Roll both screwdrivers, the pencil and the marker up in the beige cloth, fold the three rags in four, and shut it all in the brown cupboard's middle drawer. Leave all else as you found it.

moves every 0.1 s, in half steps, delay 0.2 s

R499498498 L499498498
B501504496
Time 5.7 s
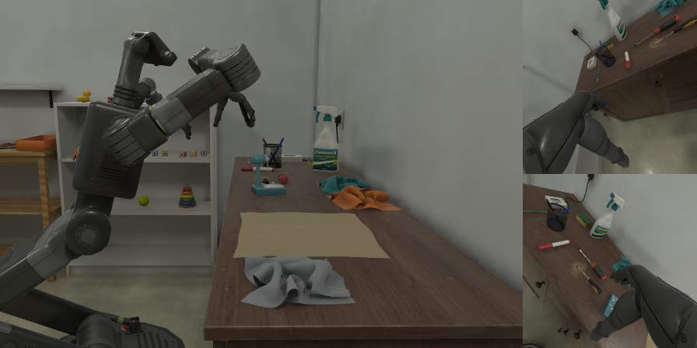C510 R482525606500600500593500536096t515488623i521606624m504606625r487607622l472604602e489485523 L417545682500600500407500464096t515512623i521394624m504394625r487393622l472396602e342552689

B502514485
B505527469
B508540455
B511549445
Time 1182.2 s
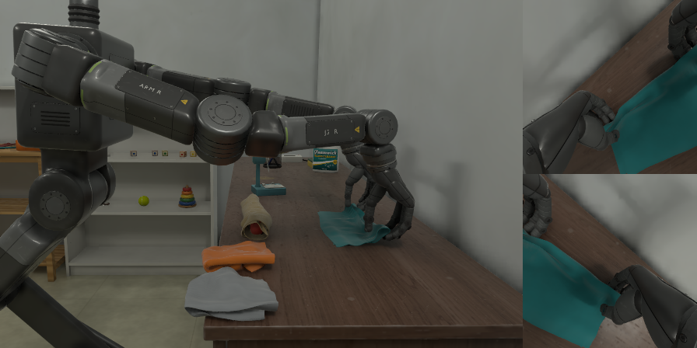C510 R567571465465594502593534510020t515529625i521564625m504565625r487564622l472567609e486517436 L566571514466594498406466507020t515471625i521436625m504435625r487436621l473433610e484503535

hold
hold
hold
R498498501499500498500 L500496500499500498500e513498552
R501498502500500494500 L501498502498500494500e520494592
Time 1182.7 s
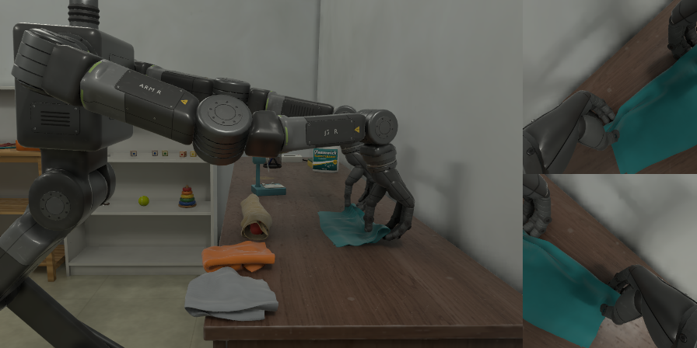C510 R567571465465594502593534510020t515529625i521564625m504565625r487564622l472567609e486517436 L566571515466594498406466507020t515471625i521436625m504435625r487436621l473433610e484503533

R504498501501502489500 L502498506499500490500e518492599
R509496502501502483500 L504498505498502484500
R511498501500500479500 L506498500496502480500
R515496500502500477500 L510496499498500478500
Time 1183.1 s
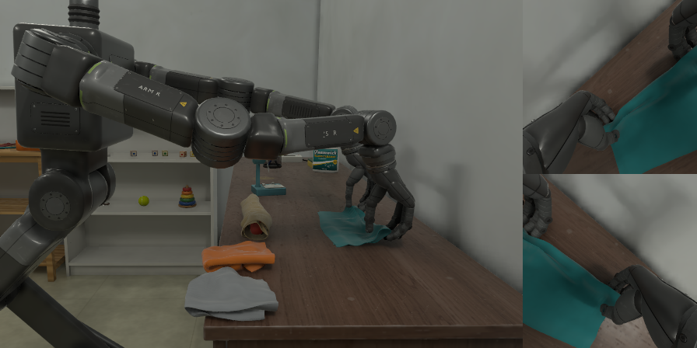C510 R569571465471596502595528509020t515529625i521564625m504565625r487564622l472567609e485520433 L568571515472596497404472507020t515471625i521436625m504435625r487436621l473433610e487502549

R515494500502500477500 L512496499498500478500
R513492501504500476500 L513492501497500476500
R510490499502500479500 L511488501498500478500
R507486502501500483500 L507484502499500482500
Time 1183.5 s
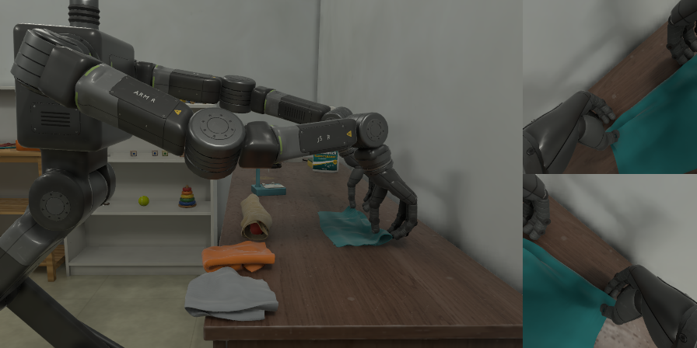C510 R572571465485599503598515510020t515529625i521564625m504565625r487564622l472567609e483524429 L571571514484599496401485508020t515471625i521436625m504435625r487436621l473433610e487501558

R504482501501500487500 L502482501499500488500
R501480502 L498482501
R498478501501500496500 L496478501499500496500
R496474501 L496476501
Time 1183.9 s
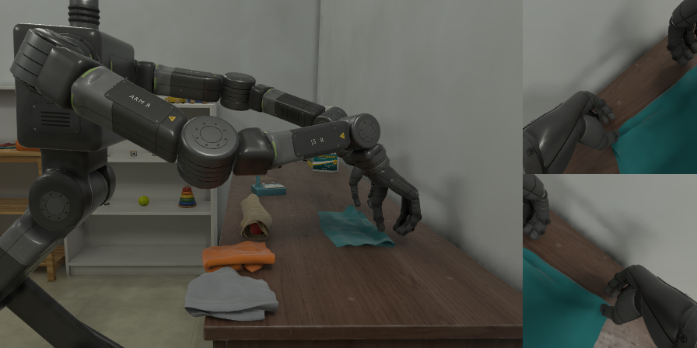C510 R574568465495600504599504510020t515529625i521564625m504565625r487564622l472567609e481526426 L573568515495600495400496508020t515471625i521436625m504435625r487436621l473433610e487498563

R494474500501500498500 L494474502e500480506
R492474500501500498500 L492474500499500498500
R492474500 L492474500499500496500
R492474500499500496500 L492474500499500496500
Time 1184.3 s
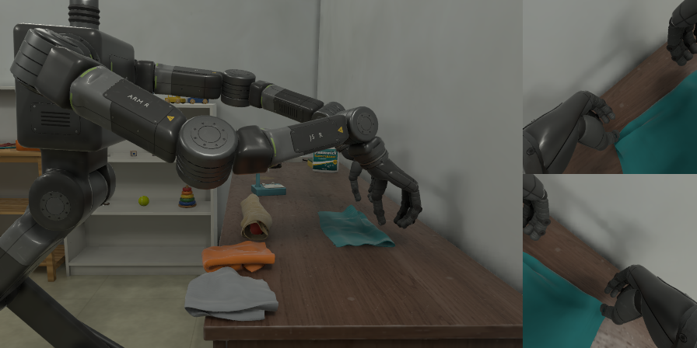C510 R574564465497600505599502510020t515529625i521564625m504565625r487564622l472567609e481525424 L572564515497600495400497508020t515471625i521436625m504435625r487436621l473433610e487495565

R494476500 L494476502
R494478500 L494478502499500498500
R496484501 L494484502
R496488501501500498500 L494490500
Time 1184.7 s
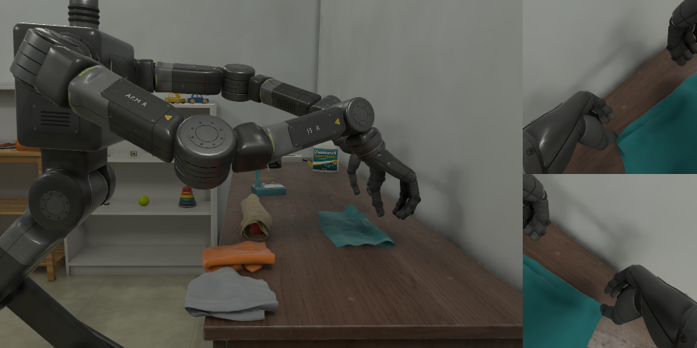C510 R572560465499600504600501510020t515529625i521564625m504565625r487564622l472567609e481525423 L571559515499600494400499508020t515471625i521436625m504435625r487436621l473433610e487492568

R496494501 L496494501
hold
L498496501
hold
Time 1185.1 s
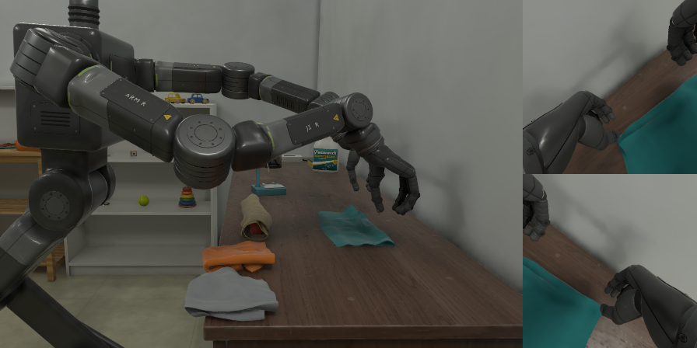C510 R572558465500600505600499510020t515529625i521564625m504565625r487564622l472567609e480525422 L571558515499600494400500508020t515471625i521436625m504435625r487436621l473433610e487491568

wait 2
L498498501
L500498500
hold
L500498500
hold
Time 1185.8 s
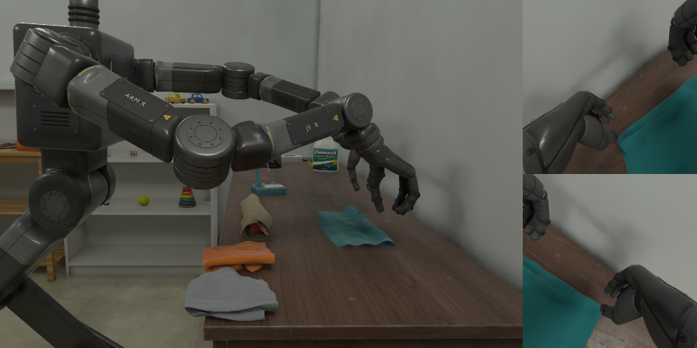C510 R572558465500600505600499510020t515529625i521564625m504565625r487564622l472567609e480525422 L571558514499600494400499508020t515471625i521436625m504435625r487436621l473433610e487491568

hold
hold
B500496500
B501484499
B502470498
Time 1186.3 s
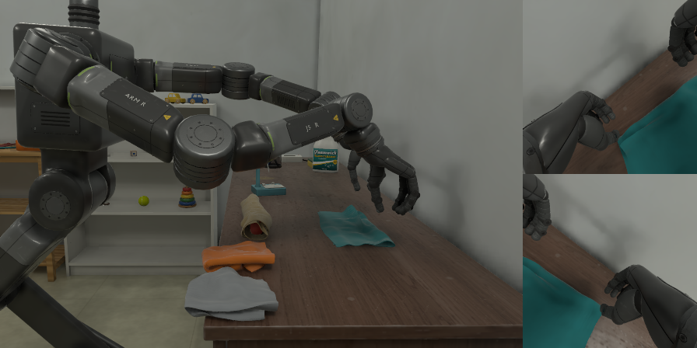C510 R572558465500600505600499510020t515529625i521564625m504565625r487564622l472567609e480525421 L572558514499600494400499508020t515471625i521436625m504435625r487436621l473433610e487491567

L497498490502500499500 B502461497
L498498484 B502464497
B501474498
R497494511
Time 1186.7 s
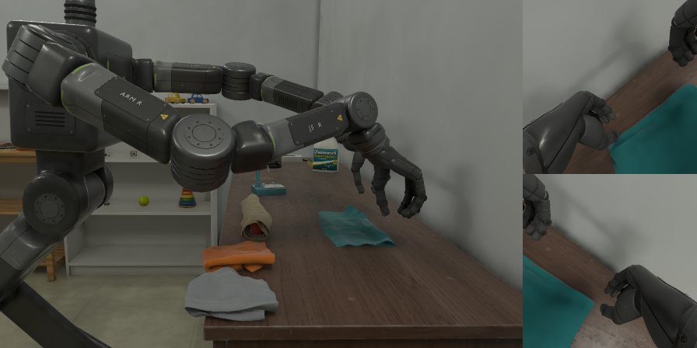C510 R573559448500600505600500509020t515529625i521564625m504565625r487564622l472567609e481525407 L573559498499600495400499509020t515471625i521436625m504435625r487436621l473433610e489491552

hold
hold
hold
hold
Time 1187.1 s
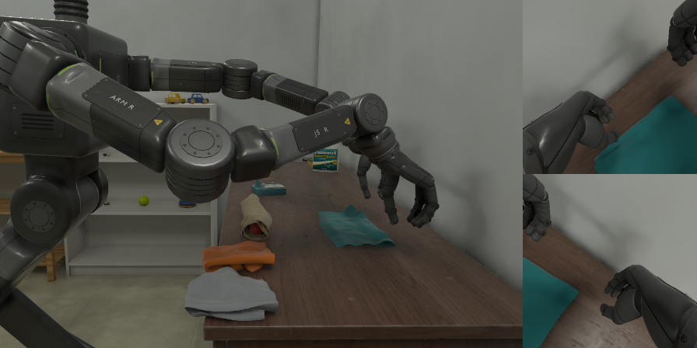C510 R573558449500600505600499509020t515529625i521564625m504565625r487564622l472567609e481525405 L573558498499600494400500508020t515471625i521436625m504435625r487436621l473433610e489491551

hold
hold
hold
hold
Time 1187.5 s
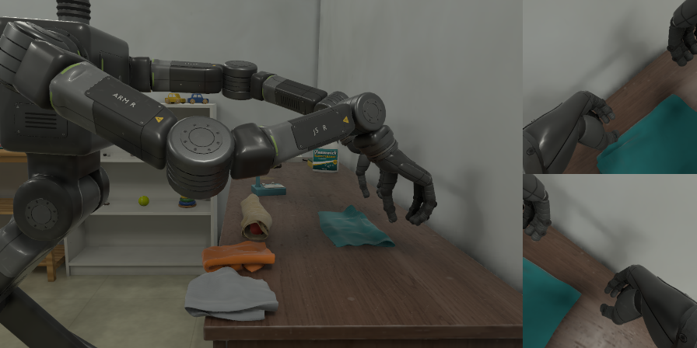C510 R574558447500600505600500509020t515529625i521564625m504565625r487564622l472567609e481525405 L573558496499600495400500509020t515471625i521436625m504435625r487436621l473433610e489491550

hold
hold
L496498499500504500500t500504500i500496500m500496500r500495500l500496500
R498496499 L494498500500508500500t500510500i500490500m500491500r500490500l500490500
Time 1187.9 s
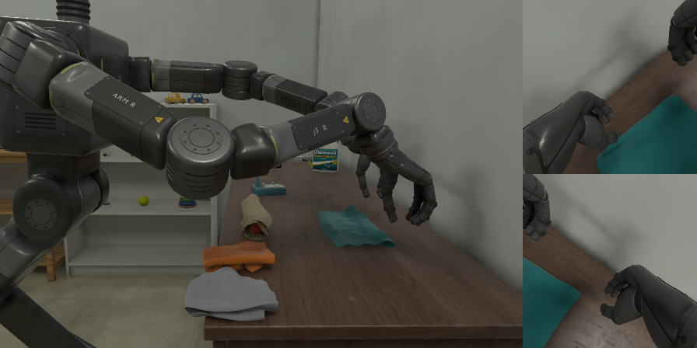C510 R573558447500600505600499509020t515529625i521564625m504565625r487564622l472567609e481525405 L573558496499600495400500509020t515471625i521436625m504435625r487436621l473433610e489491550

R497494497 L490498501500514500500t500515500i500485500m500486500r500488500l500487500
R495494495 L488498501502520499500t500518500i500483500m500483500r500487501l500483500
R495494495 L484498501501526498500t500517500i500484500m500484500r500485500l501487499
R495494495 L481496499501532498500i500490500r500487500l501493499
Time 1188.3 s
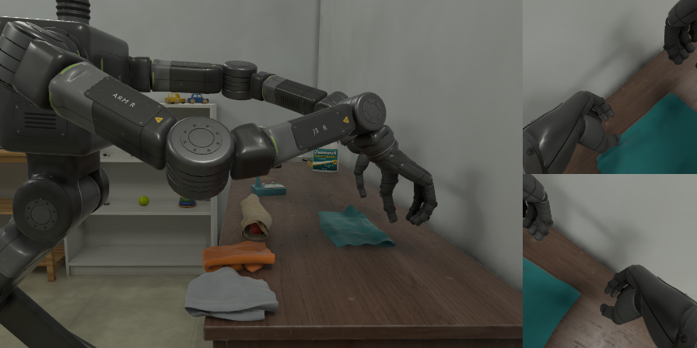C510 R573558447500600505600499509020t515529625i521564625m504565625r487564622l472567609e481525404 L572558496499600495401500515043t515482625i521424626m504424625r487425621l472421610e488492552

R496492495 L482496501502534499500l500496499
R496492495 L481496499502534499500
R496494493500498500500 L482498501500534500500
R494494493 L481498499500534500500
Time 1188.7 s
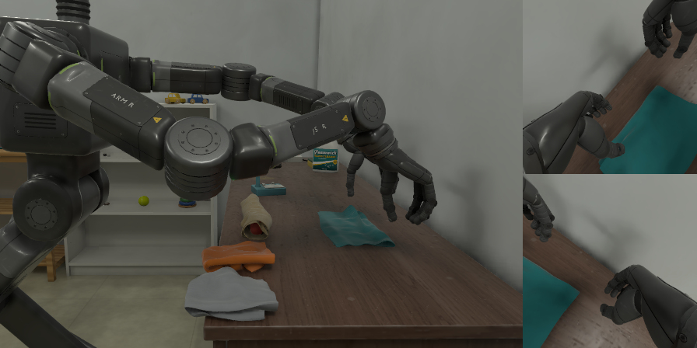C510 R573557446500600505600499509020t515529625i521564625m504565625r487564622l472567609e481525403 L569558496499600497407500538070t515496625i521411626m504411625r487410622l473411609e488493557

R494494493 L482498501502534499500
R495492495 L481498499501534498500
R496492493 L483498499501534498500e497510505
R494492493 L483500499502532499500
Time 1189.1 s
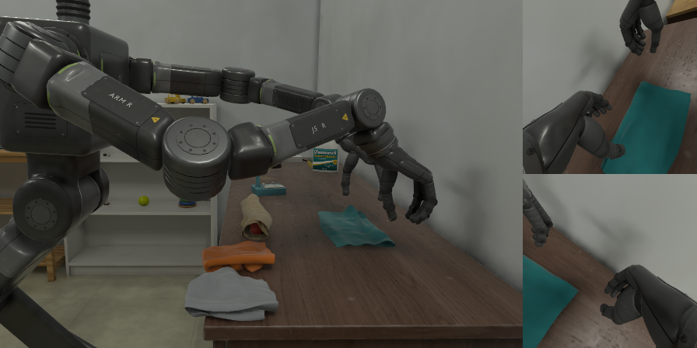C510 R572556444500600505600500510020t515529625i521564625m504565625r487564622l472567609e480525402 L566558496499600498418500558070t515496625i521411626m504411625r487410622l473409609e487496560

R494494493 L484502496500532500500
R493494491 L484506494500534500500
R493494491 L486508494499534498500
R493494491 L486508494499534498500
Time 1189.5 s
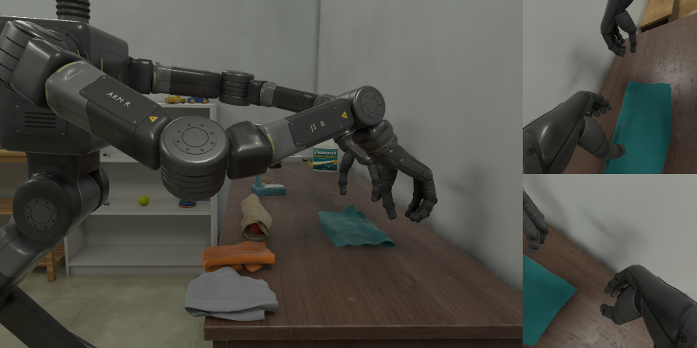C510 R571556443500600505600500510020t515529625i521564625m504565625r487564622l472567609e480525401 L563559495499600499431500572070t515496625i521411626m504411625r487410622l473409609e486499560

R493494491 L486508494499534498500
R493492490 L486508494500534500500
R493492491 L488508493500534500500
R493494491 L488510493499534498500
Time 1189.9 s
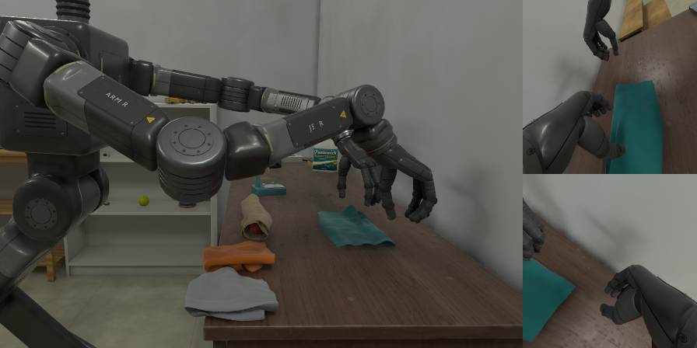C510 R571555441500600505600499510020t515529625i521564625m504565625r487564622l472567609e479525399 L561561494499600499452501588070t515496625i521411626m504411625r487410622l473409609e486503558

R493494491 L488510493499534498500
R493494490 L486510494499534498500
R491494490 L486508494500534500500
R491494492 L486508494500532500500
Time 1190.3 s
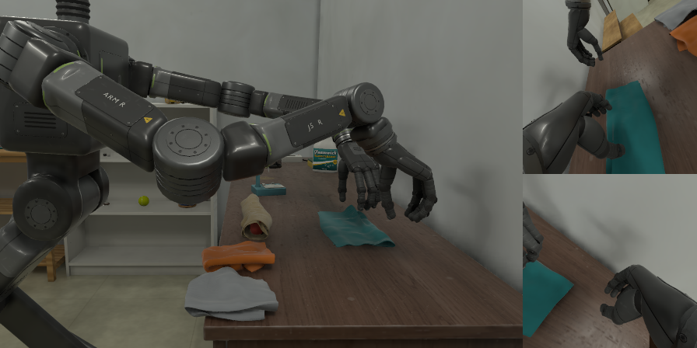C510 R570554439500600505600500510020t515529625i521564625m504565625r487564622l472567609e478525397 L559563493500600499470501595070t515496625i521411626m504411625r487410622l473409609e487506552

R493494491 L488514493499532498500
R493494491 L488522495499528498500
R494496493 L491532498500518500500
R495496495 L494538500
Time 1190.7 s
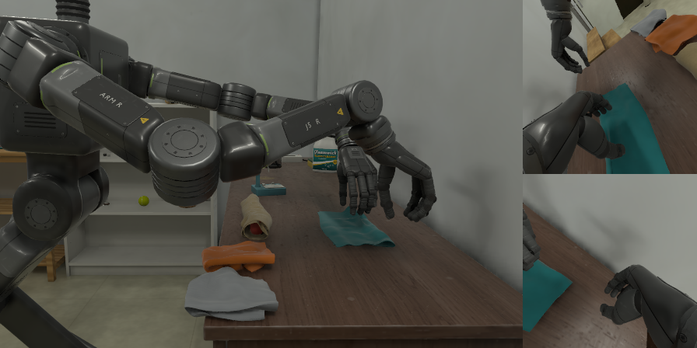C510 R569553437500600505600499510020t515529625i521564625m504565625r487564622l472567609e477525395 L557567491500600498494502600070t515496625i521411626m504411625r487410622l473409609e487507544

R495498497 L496534501502502499500
L496522501
hold
hold
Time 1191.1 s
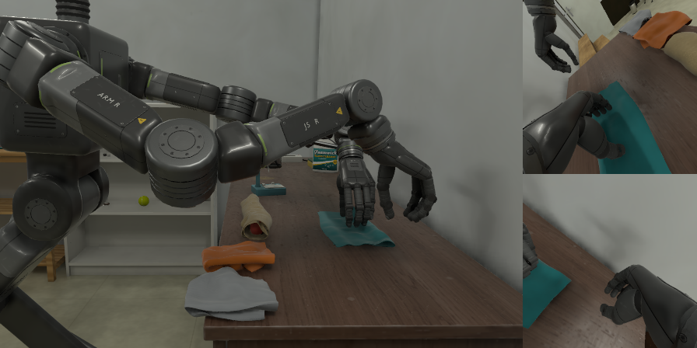C510 R568553436500600505600500510020t515529625i521564625m504565625r487564622l472567609e477525395 L556573491500600499497501600070t515496625i521411626m504411625r487410622l473409609e487510537

hold
hold
L496498501
L496500501
L496504501
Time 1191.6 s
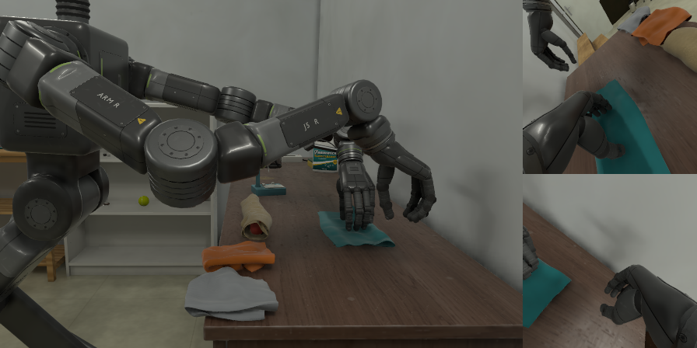C510 R568553436500600505600500510020t515529625i521564625m504565625r487564622l472567609e477525395 L556574491500600499497501600070t515496625i521411626m504411625r487410622l473409609e487510537

L494506502
L494506502
L496506501
L496508501
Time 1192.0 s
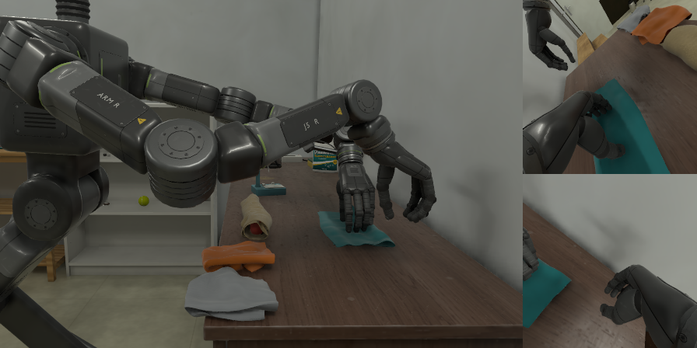C510 R568553436500600505600500510020t515529625i521564625m504565625r487564622l472567609e477525395 L556575491500600499497501600070t515496625i521411626m504411625r487410622l473409609e487510535

Lt500499500
L495508504
Lt500498500
Lm500499501
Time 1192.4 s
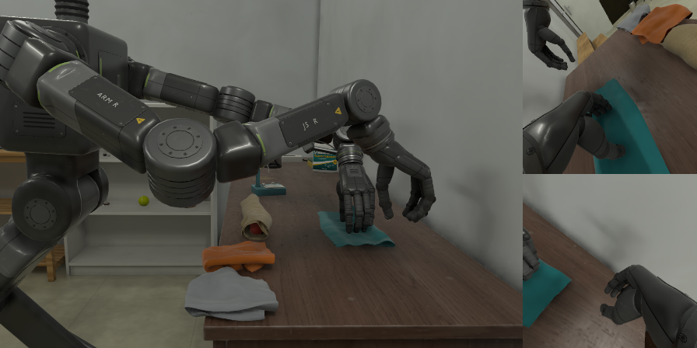C510 R568553436500600505600500510020t515529625i521564625m504565625r487564622l472567609e477525395 L556575490500600499497501600071t515497624i521411626m504411625r487410622l473409609e487510533

Lt500497500
R498496501 Lm500498501
hold
hold
Lt500497500
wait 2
L495506504t500493500i500505500m500505500r500505500l500505500
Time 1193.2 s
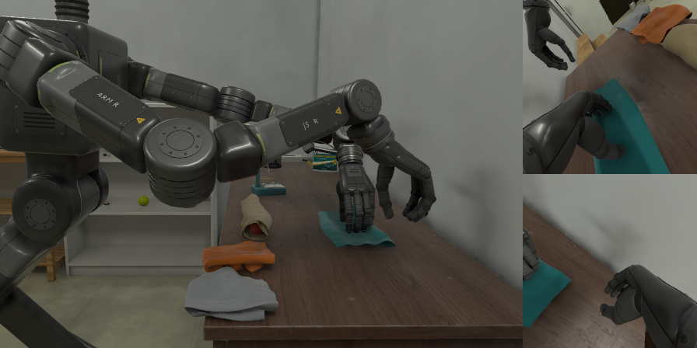C510 R568553436500600505600500510020t515529625i521564625m504565625r487564622l472567609e477525395 L556575491500600499497501600071t515496624i521411626m504411625r487410622l473410609e487510533

L495506505t500488500i500511500m500511500r500511500l500511500
L496506507t500487500i500511500m500512500r500512500l500510500
L495508510t500487500i500511500m500511500r500510500l499506499
L495508510t501485499i500507499m500503499r500504500
L495508510t503470494i499514497m500506498r500503500l500503500
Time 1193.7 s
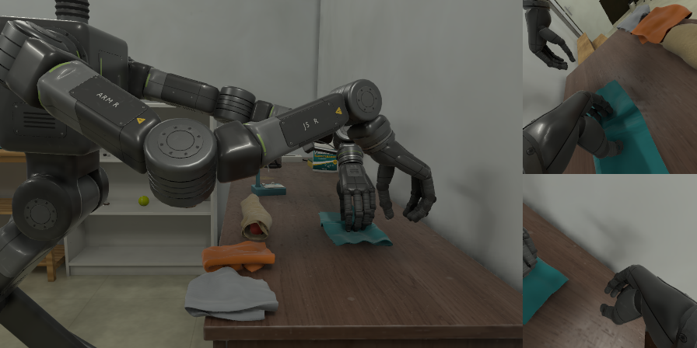C510 R568553436500600505600500510020t515529625i521564625m504565625r487564622l472567609e477525395 L557575491500600499497501600050t514487624i521421626m504422625r487422622l473421609e487510534

L495506510t504460487i499521495m500510497r500504500l500504500
L494506508t504468489i499519496m500511498r500506500l500506500
L495504510t501488496i500511498m500508499r500508500l500508500
L495504510t499503503i500505500m500505501r500509500l500509500
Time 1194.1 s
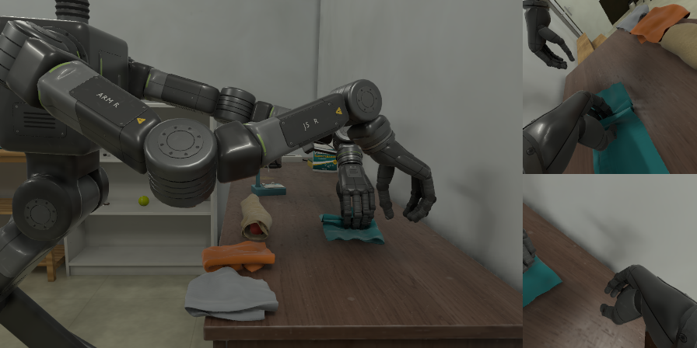C510 R568553436500600505600500510020t515529625i521564625m504565625r487564622l472567609e477525395 L556576492500600499497501600003t517453616i520438622m504432622r487427622l472425609e487511536

L495506510t499508505i500503501m500502502r500507500l500507500
Lt499510505i500502501r500506500l500506500
Lt499508503i501500501m500501501r500504500l500504500
Lt499507502r500504500l500504500
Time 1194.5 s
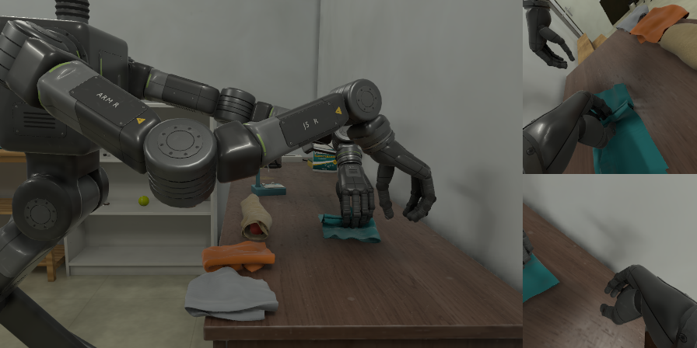C510 R568553436500600505600499510020t515529625i521564625m504565625r487564622l472567609e477525395 L556575493500600498497502600006t516459621i520440624m504436624r487437622l472435610e487511537

Lt499507502i500499501
Lt499507502i500498501m500500501
Lt499507502
Lr500501500
Lt499507502
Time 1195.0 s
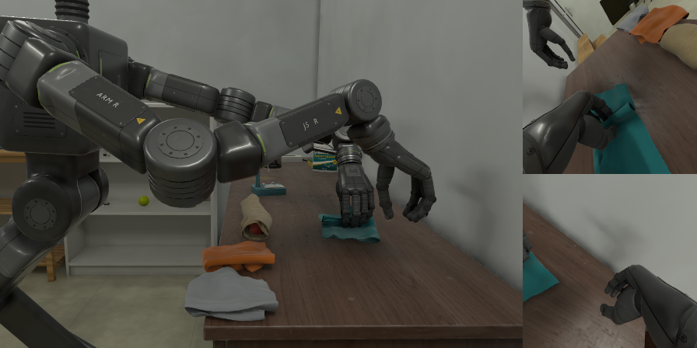C510 R568553436500600505600500510020t515529625i521564625m504565625r487564622l472567609e477525395 L556575493500600498497502600010t516463622i521440624m504436625r487441622l472439610e487511537

Lt500504502i500499501
L496508507t500500501i500501500m500502500
Lt500497500i500502500
L496508507t500497499i500503499m500503499r500501500l501501500
Ll501502500
L495506505t500498500i500503500m500502500r500502500
Li500502500
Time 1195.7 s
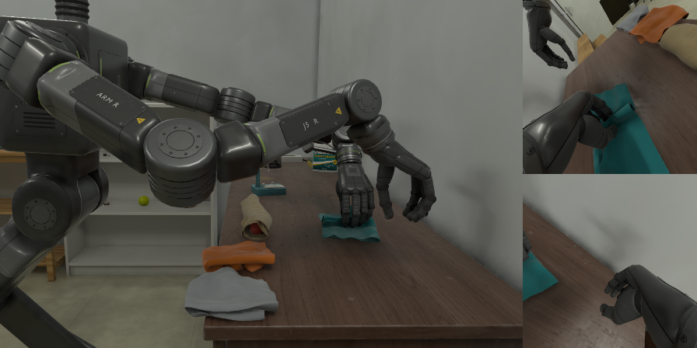C510 R568553436500600505600500510020t515529625i521564625m504565625r487564622l472567609e477525395 L556575493500600498497502600005t516460621i521441624m504439624r487442622l473440610e487511537

hold
L495508505t500497500i500502500m500502500r500501500l500501500
Ll500502500
Li500503499r500501500
Lt500497499i500504499m500503500r500502500l500502500
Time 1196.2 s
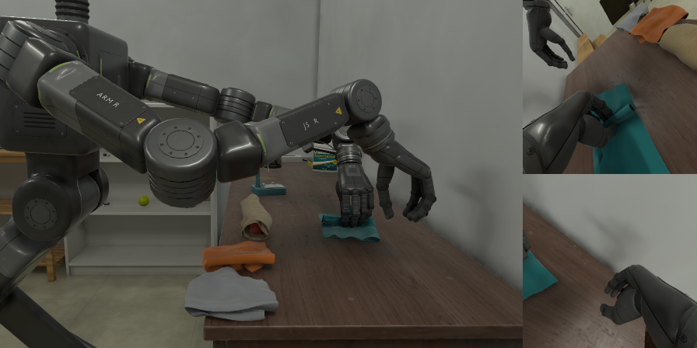C510 R568553436500600505600499510020t515529625i521564625m504565625r487564622l472567609e477525395 L556575493500600498497502600003t515459622i521443625m504440625r487444622l473442610e487511537

L497506505t500496499
hold
Lr500501500l500501500
Li500504499m500503499r500501500
Ll500501500
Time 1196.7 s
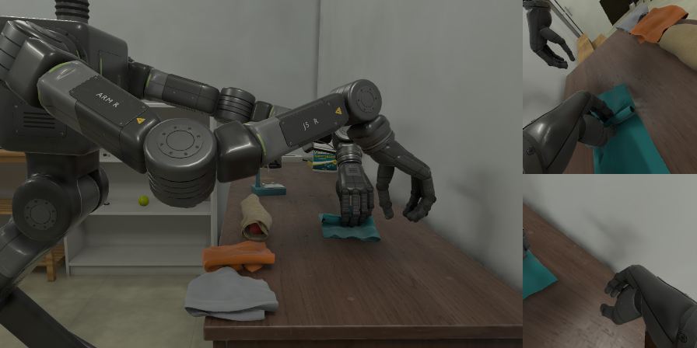C510 R568553436500600505600500510020t515529625i521564625m504565625r487564622l472567609e477525395 L556575493500600498497502600001t516459622i521444625m504442625r487446622l473444610e487511537

Lt500495498
Lt501489496i499508498m500504499r500501500
Lt501487495i499509497
L495506504t501486495m500504499l500501500
Lm500504498r500502499
Li500509496
Lm500505498l500501500
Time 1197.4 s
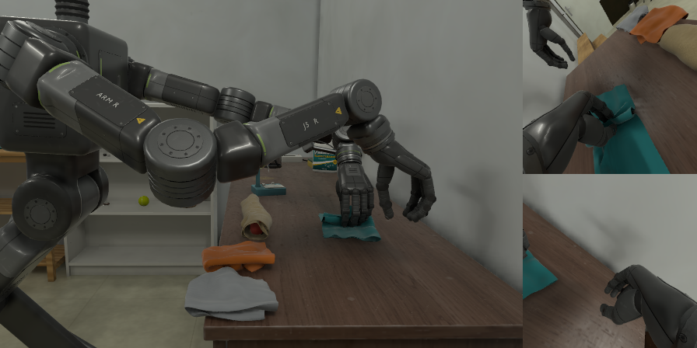C510 R568553436500600505600500510020t515529625i521564625m504565625r487564622l472567609e477525395 L556575493500600498497502600000t515459623i521444625m504443625r487447622l473445610e487511537

Lt502486494
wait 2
L496500501i499510497
L495500504
L494494502
L494486502
L494476502t501485494
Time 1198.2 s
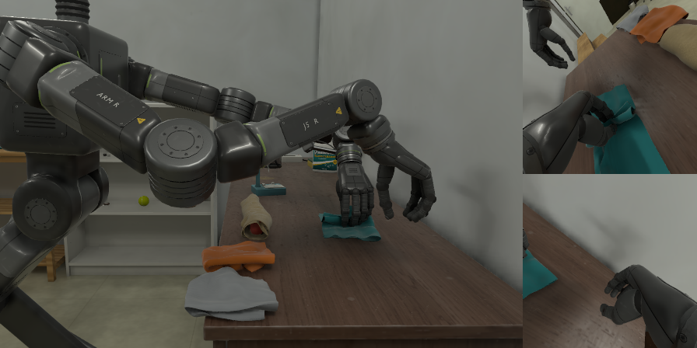C510 R568553436500600505600500510020t515529625i521564625m504565625r487564622l472567609e477525395 L556575493500600499497501600000t516459622i521444625m504444625r487448621l472446610e487511539

L496470501
L496468501
L496468499i499510496l500501500
L496468501m501505498
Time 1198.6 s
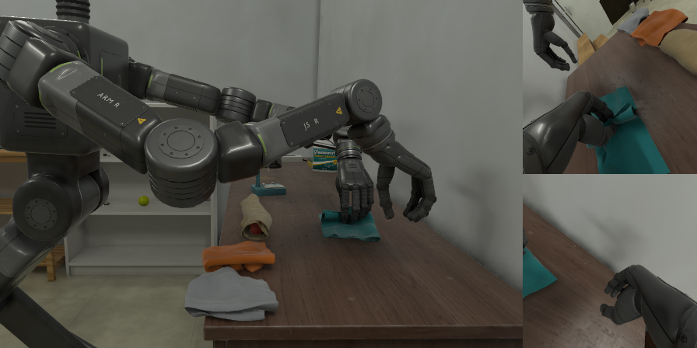C510 R568553436500600505600500510020t515529625i521564625m504565625r487564622l472567609e477525394 L556570493500600499497501600000t516459623i521444625m504444625r487448621l472446610e487509542

L496468501
L496468501
L496468501
L498470501
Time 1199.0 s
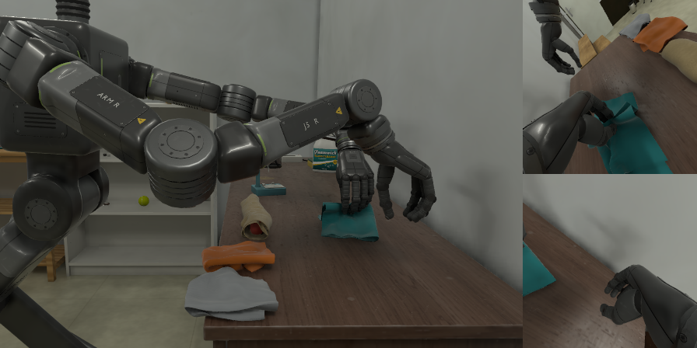C510 R568553436500600505600500510020t515529625i521564625m504565625r487564622l472567609e477525394 L556565493500600499497501600000t516459623i521444625m504444625r487448621l472447610e487507545

L498468501
L496468501
L496468501
L496468501
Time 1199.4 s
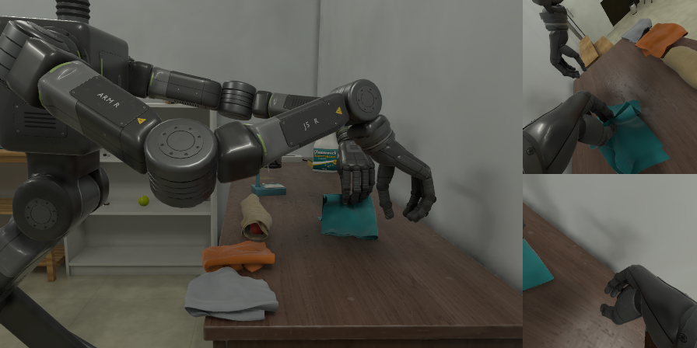C510 R568553436500600505600500510020t515529625i521564625m504565625r487564622l472567609e477525394 L556559493500600499497501600000t516459623i521444625m504444625r487448621l472447610e488505547

L498470501
L496470501
L496468501
L496468501
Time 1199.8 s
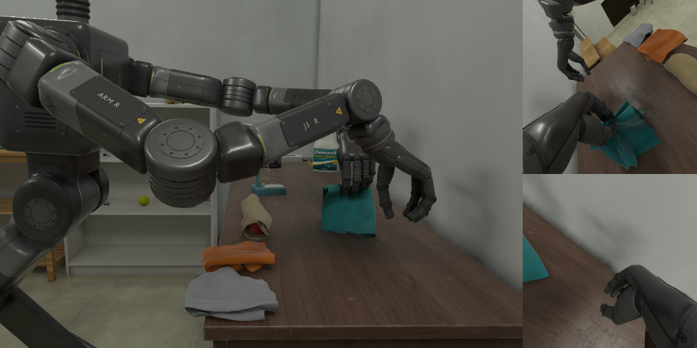C510 R568553436500600505600500510020t515529625i521564625m504565625r487564622l472567609e477525395 L556554493500600499497501600000t516459623i521444625m504444625r487448621l472447610e488502548

L498468501
L498472501e502480499
L498474501
L497482503
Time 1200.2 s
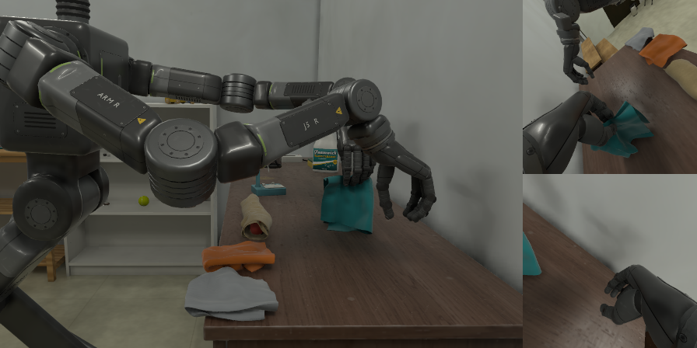C510 R568553436500600505600500510020t515529625i521564625m504565625r487564622l472567609e477525395 L556548493500600499497501600000t516459623i521444625m504444625r487448621l472447610e488500549

L496488501
L496492501
hold
hold
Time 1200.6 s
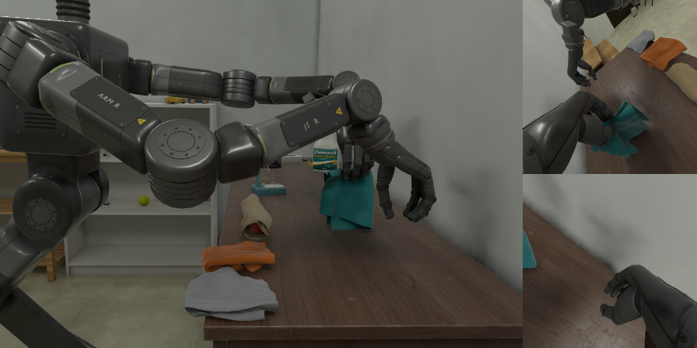C510 R568553436500600505600500510020t515529625i521564625m504565625r487564622l472567609e477525394 L556546493500600499497501600000t516459623i521444625m504444625r487448621l472447610e489498549

hold
hold
hold
hold
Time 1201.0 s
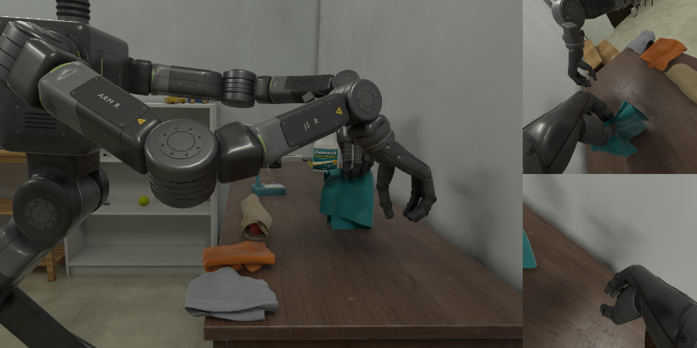C510 R568553436500600505600500510020t515529625i521564625m504565625r487564622l472567609e477525394 L556546493500600499497501600000t516459623i521444625m504444625r487448621l472447610e489498549

hold
hold
hold
hold
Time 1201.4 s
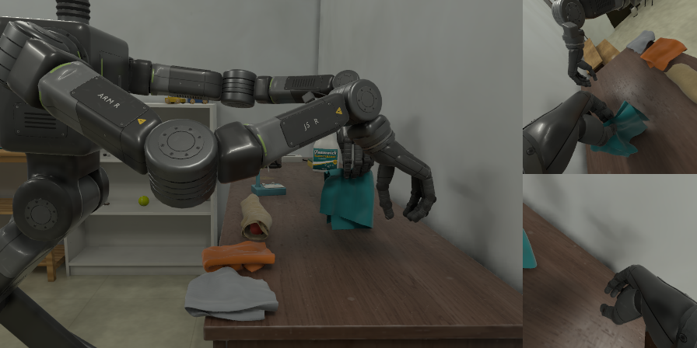C510 R568553436500600505600500510020t515529625i521564625m504565625r487564622l472567609e477525394 L556546493500600499497501600000t516459623i521444625m504444625r487448621l472447610e489498549

hold
hold
hold
hold
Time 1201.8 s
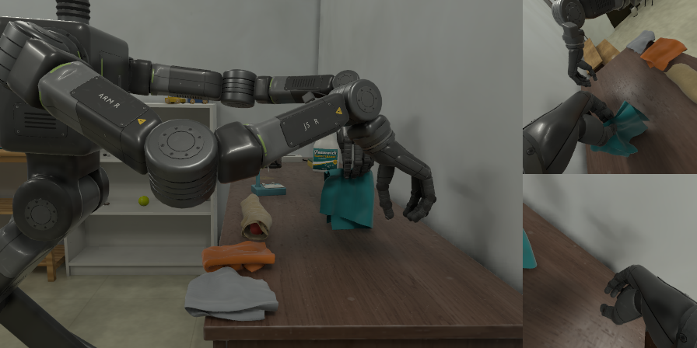C510 R568553436500600505600500510020t515529625i521564625m504565625r487564622l472567609e477525394 L556546493500600499497501600000t516459623i521444625m504444625r487448621l472447610e489498549

hold
R496498501 L495496505500496500500
R492498502 L494492508500492500500
R486496502499500496500 L489488513500486500500
R480494504500500494500 L487482518500482500500
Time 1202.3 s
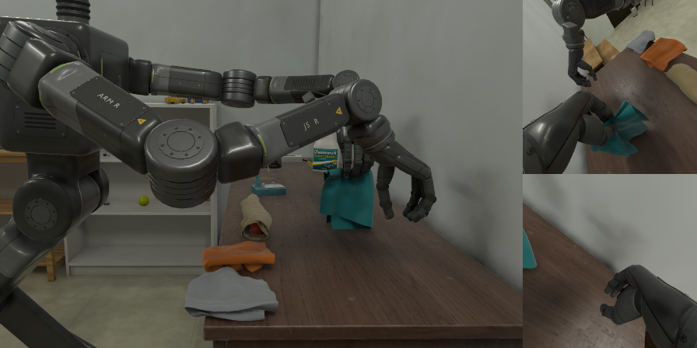C510 R568553436500600505600500510020t515529625i521564625m504565625r487564622l472567609e477525394 L556545493500600499496501600000t516459623i521444625m504444625r487448621l472447610e488498551

R475496501500500492500 L484478523500476500500
R473496501500502492500 L481476526500472500500
R471496502500502492500 L479476527500470500500
R471496502500502492500 L479476529500470500500
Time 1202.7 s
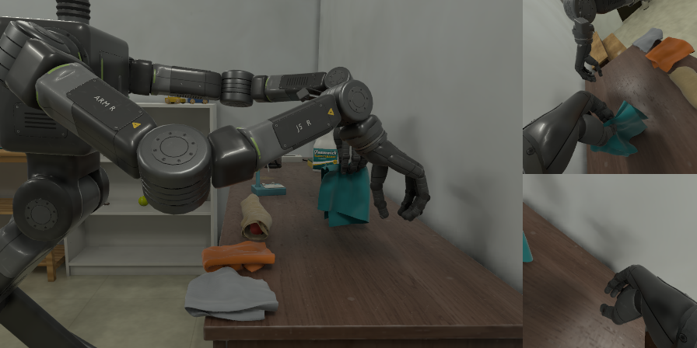C510 R564553437505600505599495510020t515529625i521564625m504565625r487564622l472567609e473528391 L553542497500600499480501598000t516459623i521444625m504444625r487448621l472447610e486497562

R471496502500500492500 L481476526500470500500
R474496503500500492500 L481476526500470500500
R473496501502500491500 L481474526500470500500e480476545
R471498502502500491500 L481474528500468500500e479472543
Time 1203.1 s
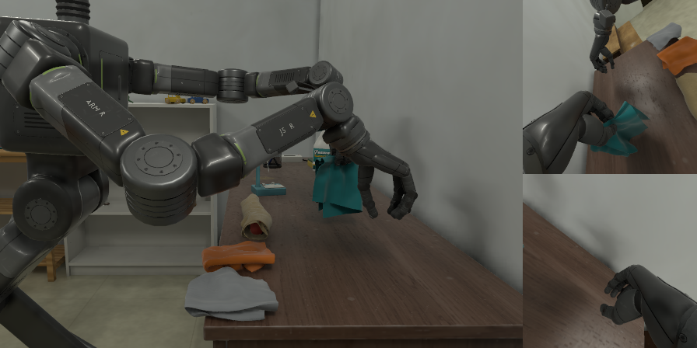C510 R559552437511599505599489509020t515529625i521564625m504565625r487564622l472567609e469531387 L550538502500600499461501592000t515459623i521444625m504444625r487448621l472447610e482495573

R471496502499500490500 L481474528500468500500
R472496504499502490500 L481476526501470502500
R474496503500502492500 L479478529501470502500
R473498501500502492500 L477480529500470500500
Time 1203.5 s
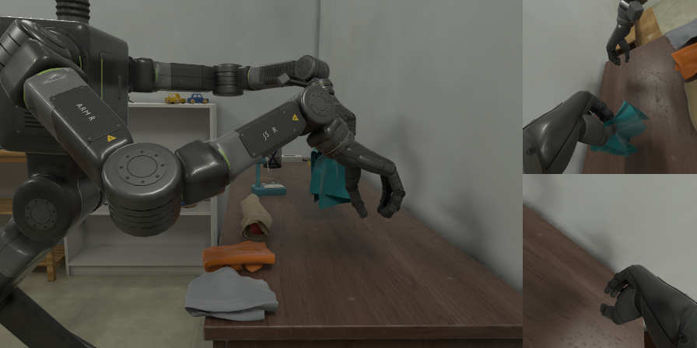C510 R554552437517598505598483509020t515529625i521564625m504565625r487564622l472567609e465533384 L546533507500600500443500582000t515459623i521444625m504444625r487448621l472447610e477490582

R473498501499500490500 L473482531500470500500
R471498502501502487500 L471486531500470500500
R471498502501502487500 L470490534500470500500
R471498502501502487500 L469490536500470500500
